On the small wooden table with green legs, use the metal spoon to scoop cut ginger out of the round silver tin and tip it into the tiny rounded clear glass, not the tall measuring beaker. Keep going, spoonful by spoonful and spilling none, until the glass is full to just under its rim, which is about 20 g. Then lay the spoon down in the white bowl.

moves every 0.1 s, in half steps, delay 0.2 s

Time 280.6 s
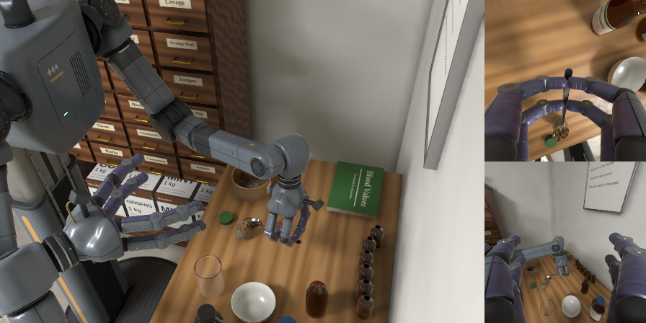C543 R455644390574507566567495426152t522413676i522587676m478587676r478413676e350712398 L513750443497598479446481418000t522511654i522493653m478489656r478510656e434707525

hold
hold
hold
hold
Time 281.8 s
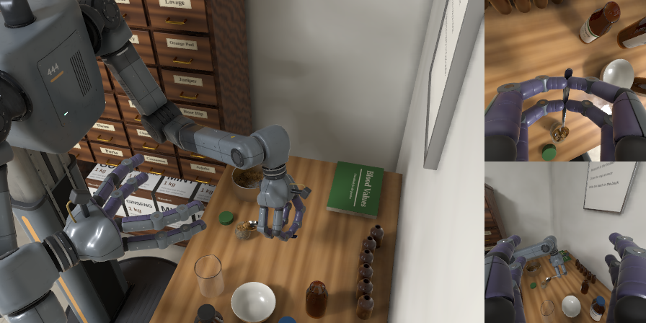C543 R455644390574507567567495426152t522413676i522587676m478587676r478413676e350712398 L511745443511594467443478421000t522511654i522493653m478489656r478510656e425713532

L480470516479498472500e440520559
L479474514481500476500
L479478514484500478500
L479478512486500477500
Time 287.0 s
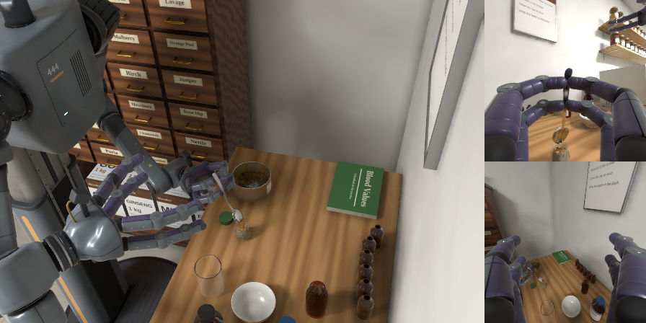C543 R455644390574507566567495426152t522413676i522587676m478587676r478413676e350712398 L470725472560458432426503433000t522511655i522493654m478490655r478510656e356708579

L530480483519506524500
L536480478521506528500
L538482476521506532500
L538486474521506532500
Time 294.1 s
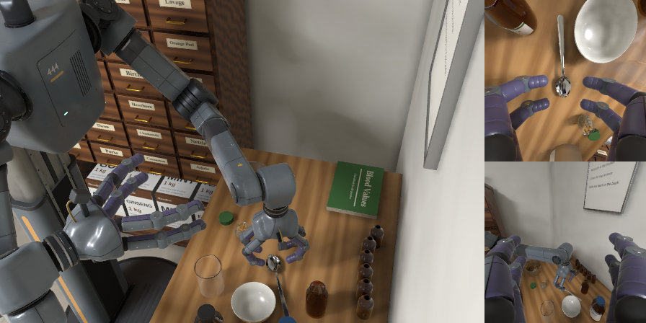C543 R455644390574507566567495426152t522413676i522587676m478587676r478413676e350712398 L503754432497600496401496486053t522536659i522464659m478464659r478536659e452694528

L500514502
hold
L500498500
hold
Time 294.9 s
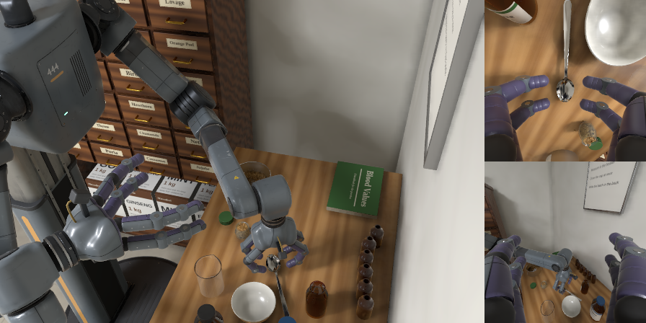C543 R455644390574507566567495426152t522413676i522587676m478587676r478413676e350712398 L504761433500600500402500482052t522536659i522465659m478464659r478536659e450695527

L500530500
L498530498
L500526500
L500518502
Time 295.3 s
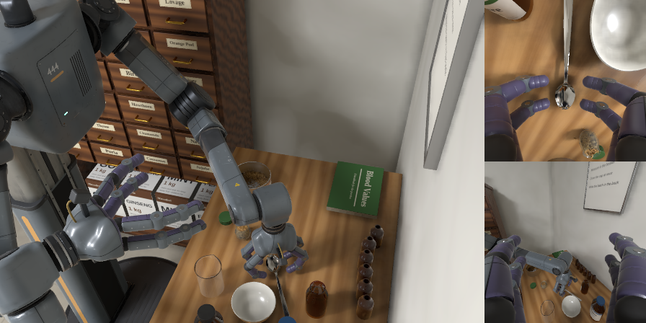C543 R455644390574507566567495426152t522413676i522587676m478587676r478413676e350712398 L504767432500600500402500481052t522536659i522465659m478464659r478536659e449695526

L500510502
L500506502
hold
hold
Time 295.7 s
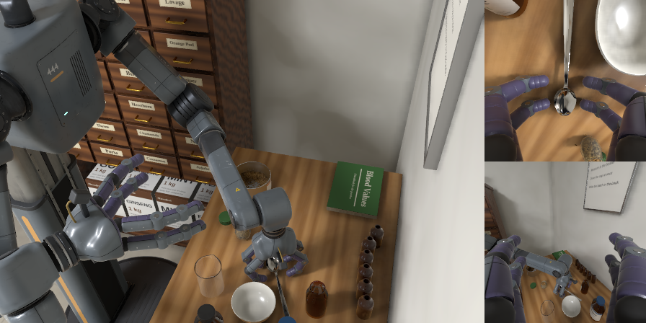C543 R455644390574507566567495426152t522413676i522587676m478587676r478413676e350712398 L504771433500600500402500481052t522536659i522465659m478464659r478536659e449696525

hold
Lt500495497i500505497m500505497r500495497
hold
Li500504497m500505497
Li500503499m500503499r500497499
Li500506499m500506499r500494499
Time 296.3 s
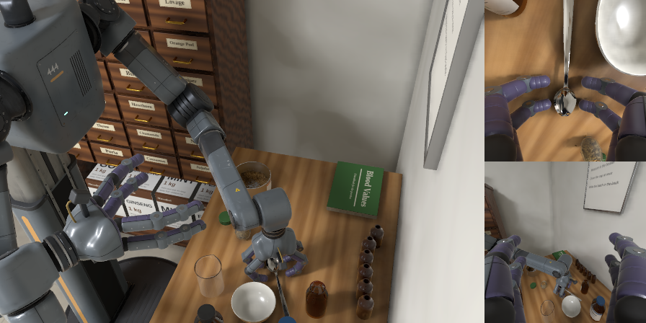C543 R455644390574507566567495426152t522413676i522587676m478587676r478413676e350712398 L504771433500600500402500481045t522533657i522468657m478467657r478532657e449696525

Lt500499500
Lt500498500i500505500m500505500r500495500
Lt500494500i500505500m500500499r500500499
Lt500495500i500505500m500499500r500500499
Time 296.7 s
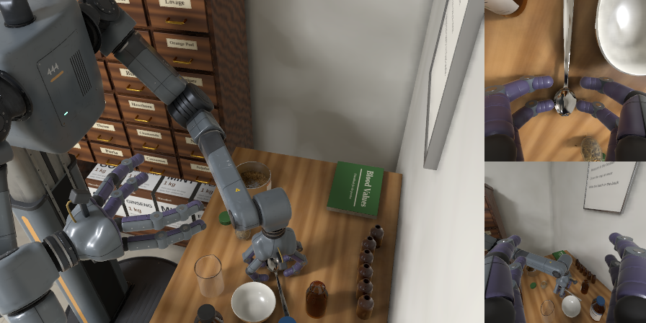C543 R455644390574507566567495426152t522413676i522587676m478587676r478413676e350712398 L504771433500600500402500481040t522531656i522472656m478472656r478528656e449696525

Lt500496500i500505500
Lt500496500i500505500
Lt500496500i500505500
Li500505500r500500501
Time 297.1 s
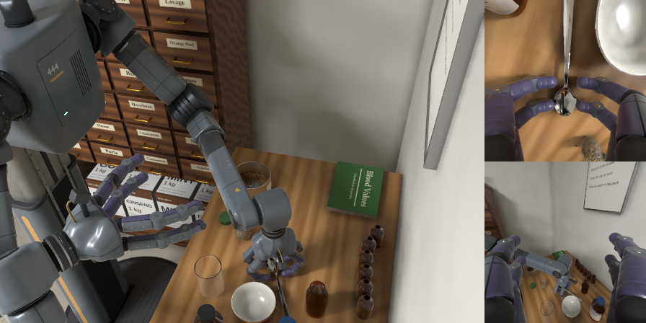C543 R455644390574507566567495426152t522413676i522587676m478587676r478413676e350712398 L504771433500600500402500481028t522526656i522479656m478472656r478528656e449696525

Lt500497500i500505500
Lt500497500i500505500
Lt500497500i500505500
Lt500497500i500505500
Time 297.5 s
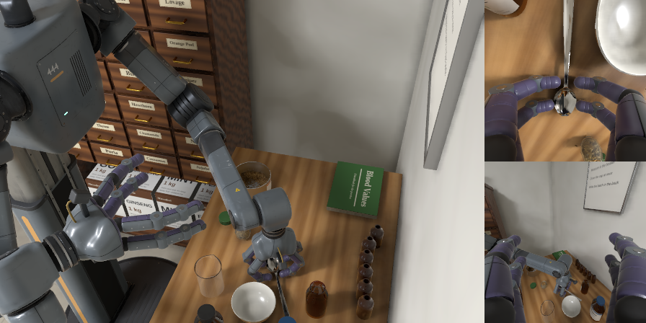C543 R455644390574507566567495426152t522413676i522587676m478587676r478413676e350712398 L504771433500600500402500481018t522522656i522484656m478472656r478528656e449696525

Lt500497500i500505500
Li500505500
Lt500497500i500505500
hold
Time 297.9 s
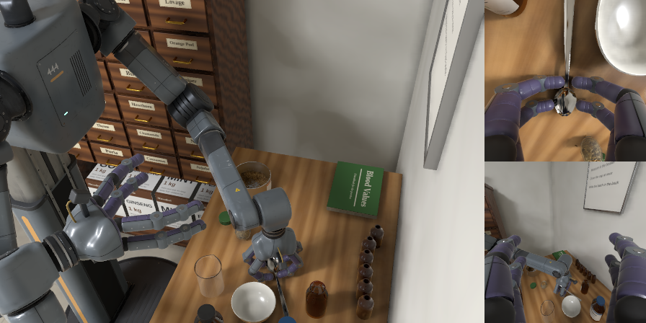C543 R455644390574507566567495426152t522413676i522587676m478587676r478413676e350712398 L504771433500600500402500481009t522518656i522490656m478472656r478528656e449696525

Lt500500499i500501500
Li500503498m500503499r500496499
Lt500499498i500505497m500506498r500494498
Lm500505498
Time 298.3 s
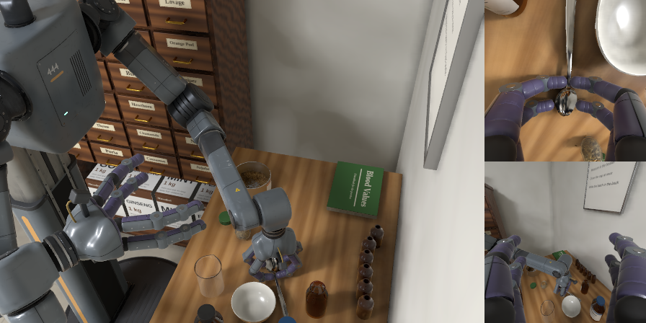C543 R455644390574507566567495426152t522413676i522587676m478587676r478413676e350712398 L504771433500600500402500481004t522516657i522493657m478472656r478528656e449696525

Lm500504499
Lt500498499r500495498
hold
hold
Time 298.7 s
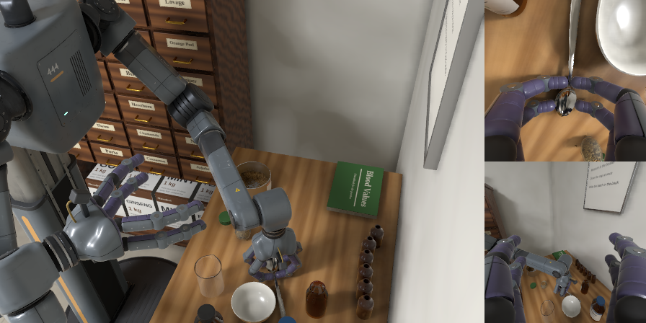C543 R455644390574507566567495426152t522413676i522587676m478587676r478413676e350712398 L504771433500600500402500481003t522517656i522495656m478474655r478526656e449696525

hold
L503496510
L508494519
L513494531
L518496536500502500500
L522498542500508500500
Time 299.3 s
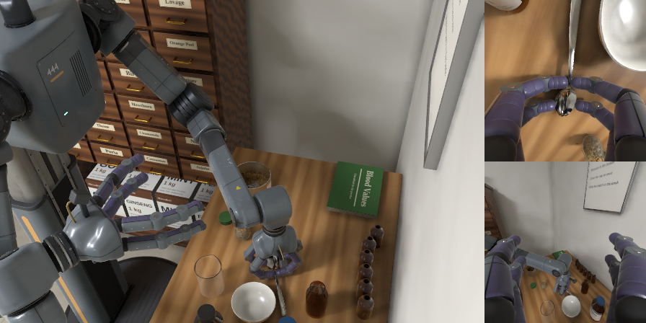C543 R455644390574507566567495426152t522413676i522587676m478587676r478413676e350712398 L505770435500600500402500481003t522517656i522495656m478474655r478526656e449696527

L522496542500514502500
L522498538500520502500
L519498532500526500500
L517500528500528500500
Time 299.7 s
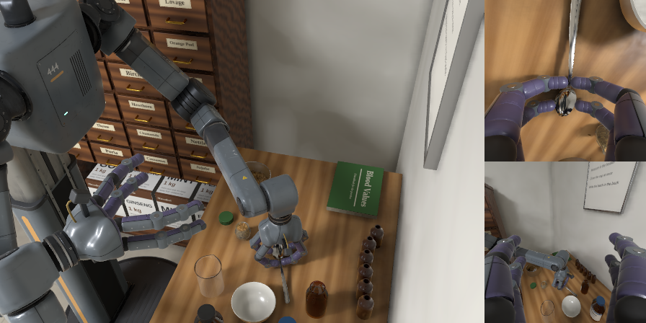C543 R455644390574507567567495426152t522413676i522587676m478587676r478413676e350712398 L509770443500600500401500487003t522517656i522495656m478474655r478526656e450697534

L515500527500526500500e514490523
L514502523500522500500e514490521
L514502523500520500500
L514502521500518500500
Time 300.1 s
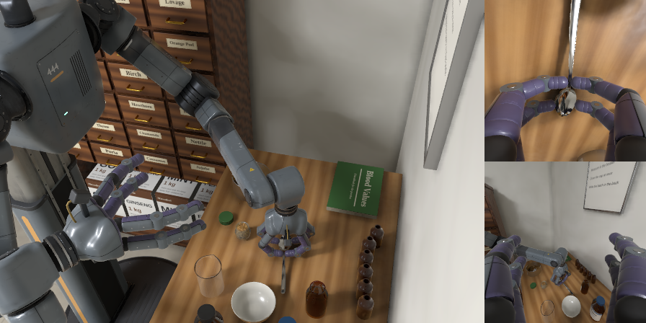C543 R455644390574507566567495426152t522413676i522587676m478587676r478413676e350712398 L513770450500600500400500507003t522517656i522495656m478474655r478526656e453695539

L514500521500514500500
L512504519500508500500
L510504517500504500500
hold
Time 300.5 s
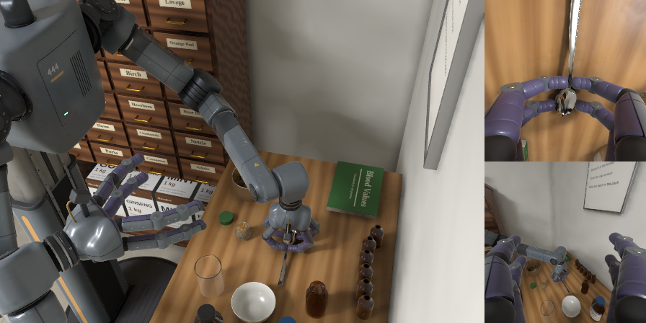C543 R455644390574507566567495426152t522413676i522587676m478587676r478413676e350712398 L516770455500600500402500520003t522517656i522495656m478474655r478526656e455694543

L502500504
hold
Lr500494497
L500498500500502500500t500499500i500502499m500502500r500496498
Li500501500m500501500r500499499
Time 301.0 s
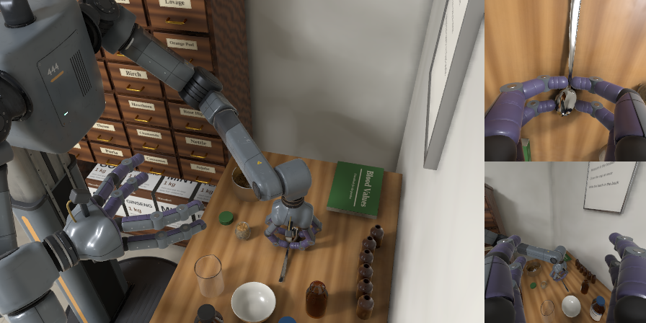C543 R455644390574507566567495426152t522413676i522587676m478587676r478413676e350712398 L517771457500600500402500522003t522517656i522495656m478474655r478526656e455694544

Lt500501500i500499500m500499500r500501500
Lt500502500i500498500m500498500r500502500
L500500500t500504500i500496500m500496500r500504500
Lt500505500i500495500m500495500r500505500
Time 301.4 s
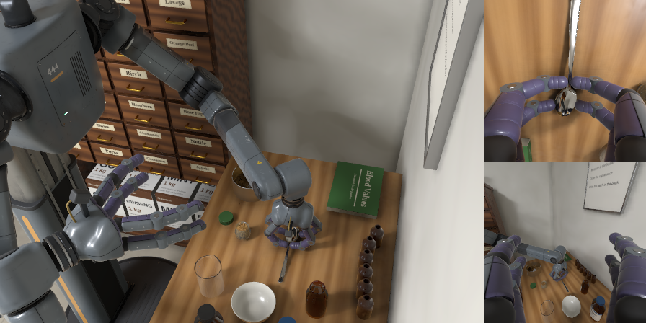C543 R455644390574507566567495426152t522413676i522587676m478587676r478413676e350712398 L517771457500600500403500523004t522517656i522494656m478474655r478527656e455694544

Lt500512501i500480500m500488511r500512510
Lt500513501i500475500m500490510r500509508
Li500479500m500495505r500504503
Lm500500497r500499496
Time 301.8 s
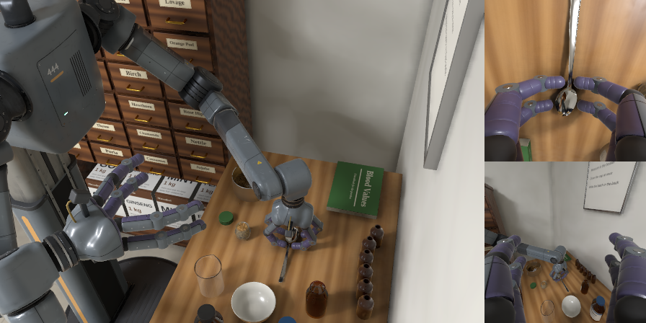C543 R455644390574507566567495426152t522413676i522587676m478587676r478413676e350712398 L517771457500600500403500523017t522524656i522487656m478468658r478532658e455694544

Lr500497495
Lt500500499m500501496r500497494
Lm500502495
hold
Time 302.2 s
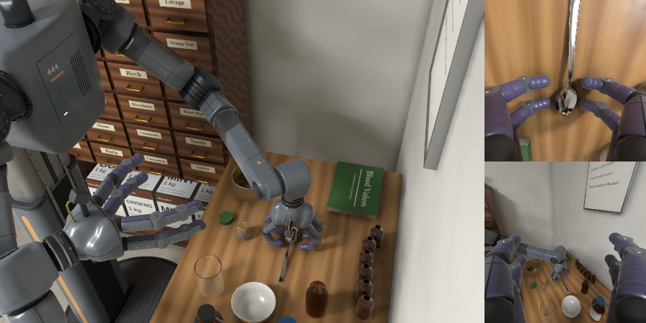C543 R455644390574507566567495426152t522413676i522587676m478587676r478413676e350712398 L517771457500600500403500523048t522534657i522467656m478464661r478535660e455694544

Lt500501501
L500498500t500500499
L500486500t500500499
L500470498t500500499
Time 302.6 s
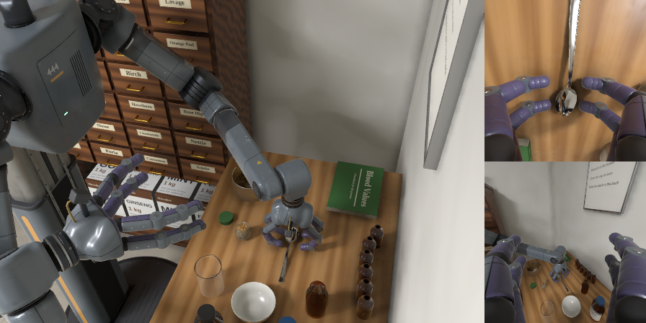C543 R455644390574507566567495426152t522413676i522587676m478587676r478413676e350712398 L517771457500600500403500523048t522534657i522466656m478466656r478533656e455694544

L495456490
L489452475502504500500
L478464446506510499500
L470482421508514497500
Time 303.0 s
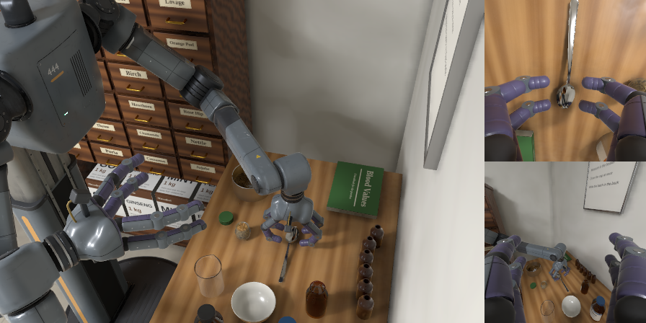C543 R455644390574507567567495426152t522413676i522587676m478587676r478413676e350712398 L517764455500600500403500523048t522534656i522466656m478466656r478533656e456693545

L469494419508514497500
L473498432508510497500
L481498450506508497500e499484452
L487500467502506500500e501486468
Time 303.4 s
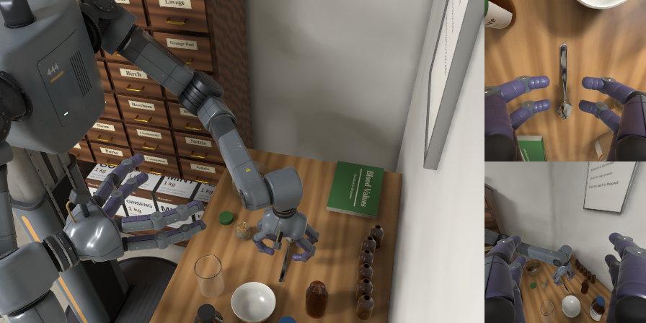C543 R455644390574507566567495426152t522413676i522587676m478587676r478413676e350712398 L511760440502600505405500533048t522534656i522466656m478466656r478533656e456690532

L494498484
hold
hold
hold
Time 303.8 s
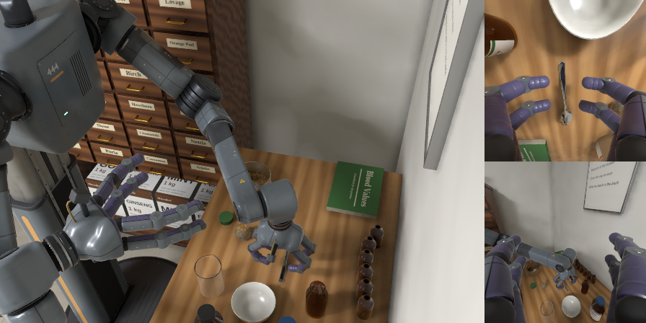C543 R455644390574507566567495426152t522413676i522587676m478587676r478413676e350712398 L508760434502600507407499536048t522534656i522466656m478466656r478533656e456688524

L502510500500498500500t500496500i500504500m500504500r500496500
L504520500502496498500t500488500i500512500m500512500r500488500
L506524499502492498500t500498500i500503499m500503499r500498499
L508526499500490500500t500499500i500502500m500502500r500498500
L506530499498492500500t500500501i500505500m500505500r500496500
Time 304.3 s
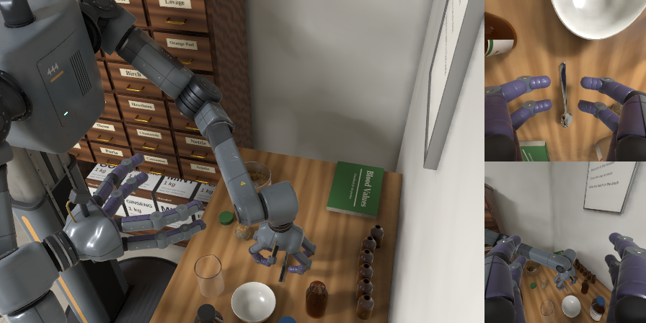C543 R455644390574507566567495426152t522413676i522587676m478587676r478413676e350712398 L509762433503600508406500534041t522530656i522470656m478470656r478530656e455688523

L502532500t500497500i500505500m500504500r500496500
L500528502t500496500i500505500m500505500r500495500
L500522502t500495500i500502500m500503500r500497500
L500516500t500496500
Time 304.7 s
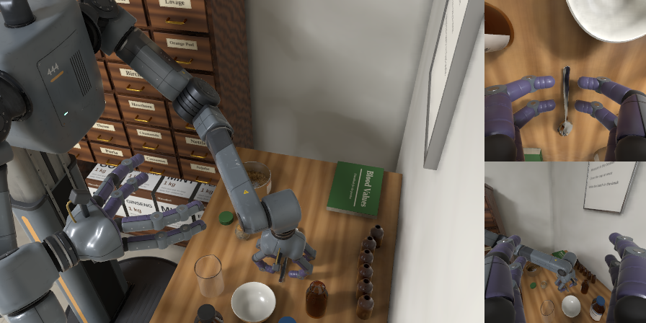C543 R455644390574507566567495426152t522413676i522587676m478587676r478413676e350712398 L510768433502600508404500529032t522527656i522476656m478476656r478525656e454688520

L500510500t500501500m500501500r500499500
Lt500500499i500504499m500504499r500496499
Lt500499499i500506498m500505498r500495498
Li500505498
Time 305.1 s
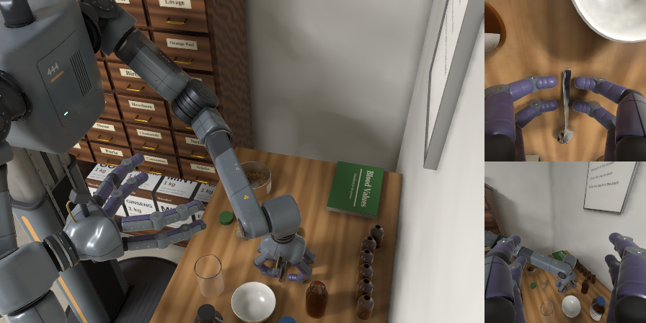C543 R455644390574507566567495426152t522413676i522587676m478587676r478413676e350712398 L510772433502600508404500529025t522523656i522478656m478478656r478522656e453689519

Lt500497499
Lt500497501i500502502m500502502r500498502
Lt500496501i500503502m500503502r500497502
Lt500496501
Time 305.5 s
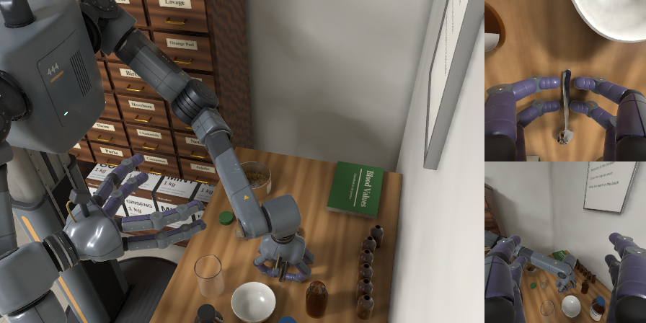C543 R455644390574507566567495426152t522413676i522587676m478587676r478413676e350712398 L510772433502600507404500529019t522522655i522483654m478483654r478517654e453689520

Lt500495500i500505500m500505500r500496500
Lt500495500i500505500m500505500r500495500
Lt500496500i500505500m500505500r500495500
Lt500496500i500505500m500505500r500495500
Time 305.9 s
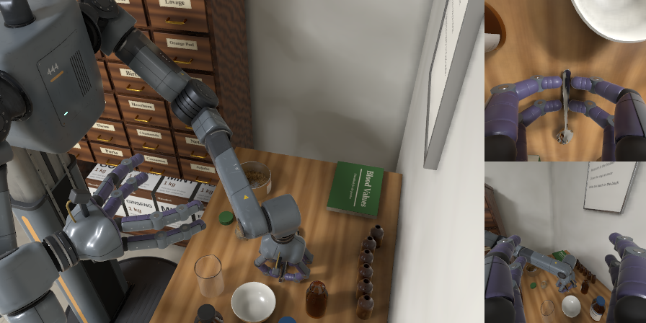C543 R455644390574507566567495426152t522413676i522587676m478587676r478413676e350712398 L510772433502600507404500529011t522517656i522486656m478486656r478515656e453689520

Lt500501500i500501499m500501499r500499499
Lt500499498i500504497m500504497r500496497
Lt500498497i500505496m500505496r500495496
Lt500498498m500504497r500495497
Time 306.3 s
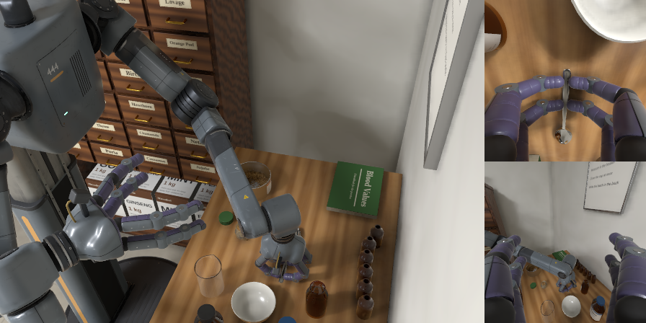C543 R455644390574507566567495426152t522413676i522587676m478587676r478413676e350712398 L510772433503600507404500529006t522514656i522489657m478489657r478512657e453689520

Lt500498499m500504498
Lm500503499
L500496500r500496499
L500490500
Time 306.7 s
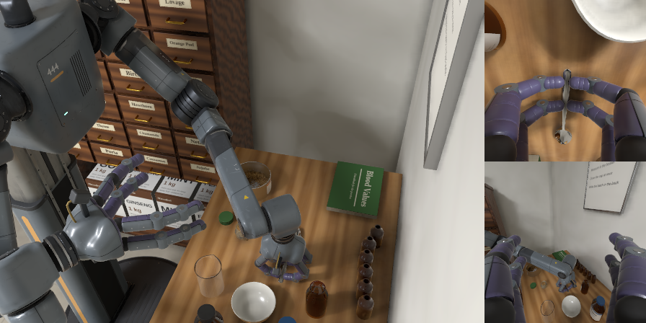C543 R455644390574507566567495426152t522413676i522587676m478587676r478413676e350712398 L510772433502600508404500529006t522514655i522489656m478489655r478512655e453689520

L500484500
L500480500
L500478500
L500476500
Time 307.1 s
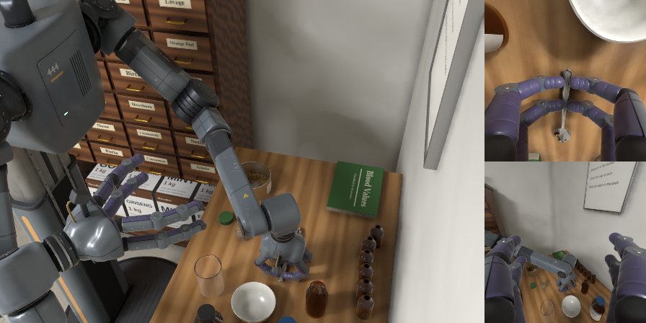C543 R455644390574507566567495426152t522413676i522587676m478587676r478413676e350712398 L510771433502600507404500529006t522514655i522489656m478489656r478511655e453689520

L500476502502500500500
L500478500
L500486500
hold
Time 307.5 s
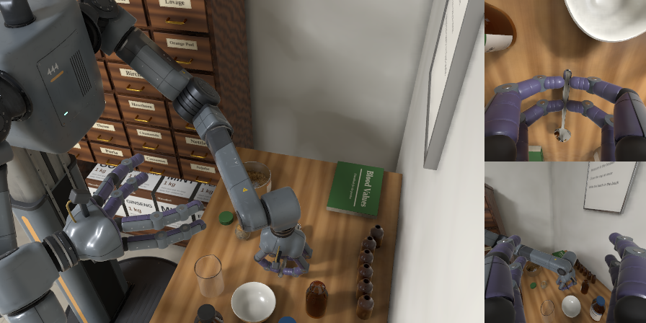C543 R455644390574507567567495426152t522413676i522587676m478587676r478413676e350712398 L510765433503600508404500529006t522514655i522489656m478489656r478511655e454688521

hold
hold
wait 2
L498498498500502500500
L496496496500506500500m500504498r500498499
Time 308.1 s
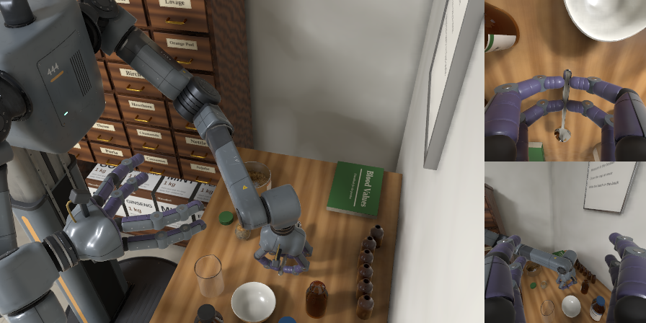C543 R455644390574507566567495426152t522413676i522587676m478587676r478413676e350712398 L510764433503600508404500529006t522514655i522489656m478489656r478511655e455688521

L493494495498510500500
L491492491498514500500
L485486488498522500500
L478480484498532500500e509494511
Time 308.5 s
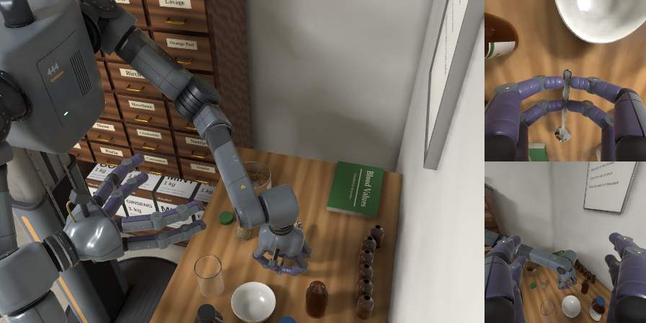C543 R455644390574507566567495426152t522413676i522587676m478587676r478413676e350712398 L509763432503600507406500533006t522514655i522489656m478489656r478511655e455688522

L476480484496536500500
L476480486496536502500
L477478490496536502500
L477478492496538502500
